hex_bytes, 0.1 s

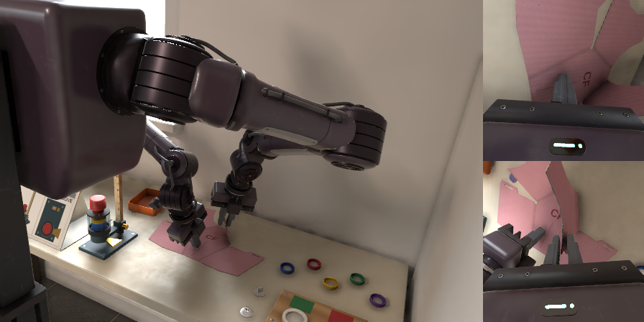R 2 547 902, -19 94 29, 98 15 13, 12. L -74 626 904, 22 89 39, 45 -45 78, 0. Base. Camera 641, 3 38 93, 100 -9 0

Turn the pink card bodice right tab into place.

7EF8147FC800800800E4A800800800800800800FF6800800800
